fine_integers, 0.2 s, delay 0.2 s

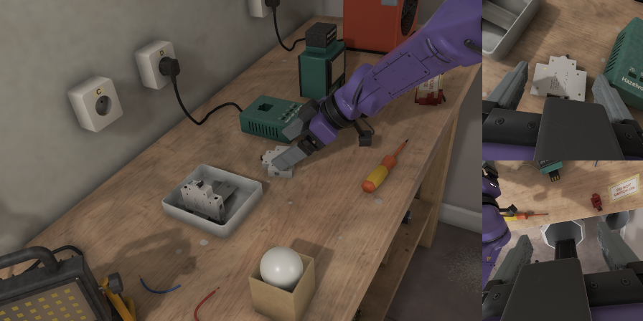R 580 -88 296, 0 0 -100, 0 -100 0, 94. L 714 141 46, 73 24 -65, 31 -95 0, 94. Camera 327 760 574, 51 -62 -60, -82 -55 -13
58038,-8825,29614,31414,-5,0,9400,71410,14073,4557,-27028,-4307,-12539,9400

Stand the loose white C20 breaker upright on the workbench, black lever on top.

58026,-8838,29624,31416,-1,-4,9400,72441,14398,2316,-27077,-4188,-12558,9400
